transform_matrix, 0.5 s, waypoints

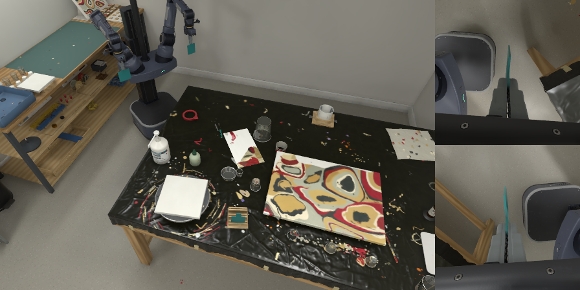R 354 -327 268, 0 0 -100, -100 1 0, 2. L 332 273 267, 0 0 -100, 100 0 0, 2. Base. Camera 2248 -855 1441, -55 40 -74, 59 81 -1
right matrix: -0.005 -1.000 0.000 0.354 -1.000 0.005 0.000 -0.327 0.000 0.000 -1.000 0.268; gripper: 0.002
left matrix: 0.004 1.000 -0.001 0.332 1.000 -0.004 -0.002 0.273 -0.002 -0.001 -1.000 0.267; gripper: 0.002
base: 0.000 0.000 0.000

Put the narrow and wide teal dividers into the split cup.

right matrix: -0.005 -1.000 -0.001 0.354 -1.000 0.005 0.001 -0.327 -0.001 0.001 -1.000 0.267; gripper: 0.000
left matrix: 0.004 1.000 -0.001 0.333 1.000 -0.004 -0.001 0.273 -0.001 -0.001 -1.000 0.267; gripper: 0.000
base: -0.031 0.125 -0.113
